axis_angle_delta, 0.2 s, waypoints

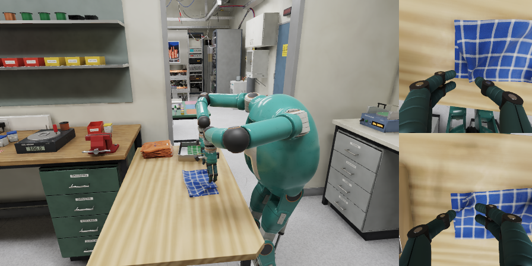R 356 -123 85, 0 0 -100, -6 100 0, 34, tips 0 -26 145, 12 25 146, -12 25 147. L 357 79 84, -1 -1 -100, 5 -100 1, 34, tips 0 26 146, 12 -25 147, -12 -25 147. Base. Camera 555 1085 668, -13 -94 -32, -99 15 -2

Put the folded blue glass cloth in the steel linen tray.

right position: -0.1 0.8 0.0; rotation: 0.00 -1.00 0.00 0.5; thumb: 0.0 0.0 0.0; index: 0.0 0.0 0.0; middle: 0.0 0.0 0.0
left position: 1.7 -0.6 0.0; rotation: 0.00 1.00 0.00 0.5; gripper: 3.4; thumb: 0.0 0.0 0.0; index: 0.0 0.0 0.0; middle: 0.0 0.0 0.0
